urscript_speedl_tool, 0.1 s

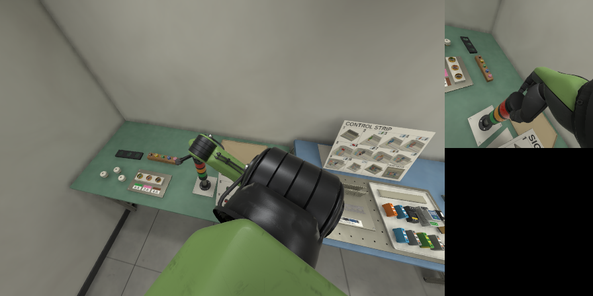R -112 563 360, 0 100 0, -34 0 94, 29, tips 14 16 124, 14 76 125, 6 45 63, -10 43 55. Base. Head -52 54. Camera 905, 0 81 59, 100 0 0

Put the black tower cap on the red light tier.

speedl(in_tool([-0.002, -0.001, 0.015, 0.01, 0.00, -0.06]), a=5)
rq_move(220)
set_thumb([0.000, 0.000, 0.000])
set_index([0.000, 0.000, 0.000])
set_middle([0.000, 0.000, 0.000])
set_ring([0.000, 0.000, 0.000])
set_base([0.000, 0.000, 0.00])
set_head([0.00, 0.00])
